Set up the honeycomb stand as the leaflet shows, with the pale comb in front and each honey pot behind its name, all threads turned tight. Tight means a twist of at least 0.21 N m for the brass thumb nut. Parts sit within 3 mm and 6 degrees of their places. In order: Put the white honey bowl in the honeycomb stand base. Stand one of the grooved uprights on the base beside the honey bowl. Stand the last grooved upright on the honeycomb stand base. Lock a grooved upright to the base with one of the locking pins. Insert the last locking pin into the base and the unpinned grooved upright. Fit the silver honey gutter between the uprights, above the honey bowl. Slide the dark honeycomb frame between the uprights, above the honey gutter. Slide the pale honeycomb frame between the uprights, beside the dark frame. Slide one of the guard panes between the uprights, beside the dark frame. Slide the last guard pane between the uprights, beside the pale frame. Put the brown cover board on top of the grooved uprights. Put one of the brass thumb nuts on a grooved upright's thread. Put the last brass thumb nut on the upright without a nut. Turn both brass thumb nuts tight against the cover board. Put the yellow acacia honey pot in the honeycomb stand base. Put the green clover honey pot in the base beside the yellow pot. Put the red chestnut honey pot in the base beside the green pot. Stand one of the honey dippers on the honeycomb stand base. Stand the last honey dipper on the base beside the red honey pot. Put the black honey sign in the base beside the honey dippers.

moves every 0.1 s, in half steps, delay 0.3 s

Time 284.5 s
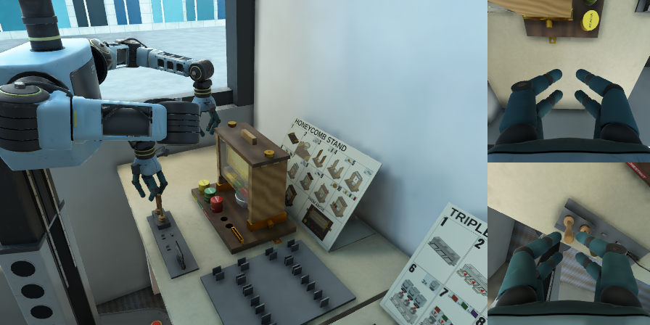C529 R425652475500600500584500446018t518483631i519518631m481518631r481483632e464569416 L463625540500600500412500453019t519518631i519483631m481483631r481518631e392561568

Rt500501500i500499500m500499500r500501500
Rt500504498i500494498m500495498r500504498
Rt500507497i500489496m500491496r500509496
Rt500508496i500487494m500490495r500511495
Rr500508496
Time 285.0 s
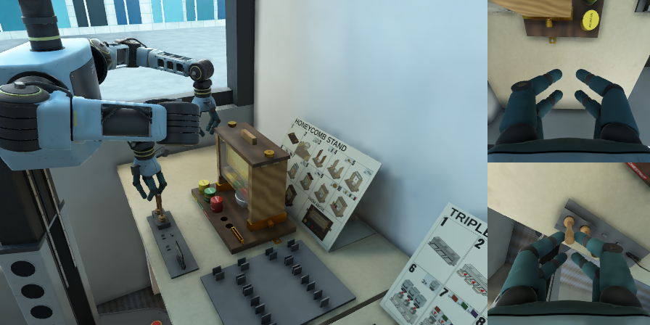C529 R425652475500600500584500446010t518488632i519515631m481511631r481490631e464569416 L463625540500600500412500453019t519518631i519483631m481483631r481518631e392561568

R498496498t500509497i500486495m500493497r500508497
R498478498i500487495
R500456500
R510432506
R522422512
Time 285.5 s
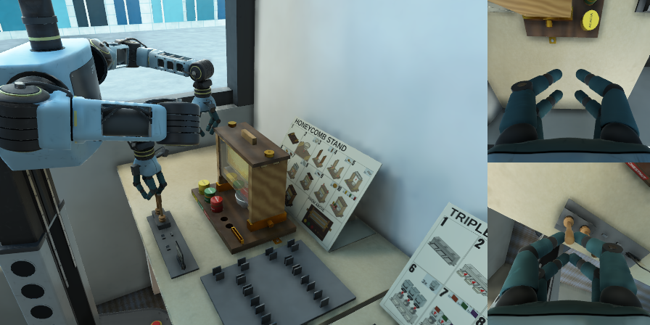C529 R425652475500600500584500446008t518489631i519513631m481507629r481495629e464569416 L463625540500600500412500453019t519518631i519483631m481483631r481518631e392561568

R542428508500498500500
R560446494500492500500
R580470463500472500500
R594488431498450500500
R605502407498430500500t500507497i500487495m500494497r500506497
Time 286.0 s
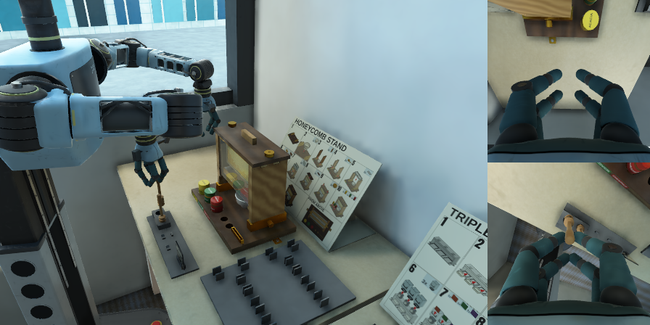C529 R429639477500600500584500446007t518490631i519513631m481507629r481495629e467563414 L463625540500600500412500453019t519518631i519483631m481483631r481518631e392561568

R613508397498424500500t500508496i500486494m500492496r500507496 L498498496
R625512403500442500500
R634516421500466500500m500492497
R642518453t500508497
R642520483
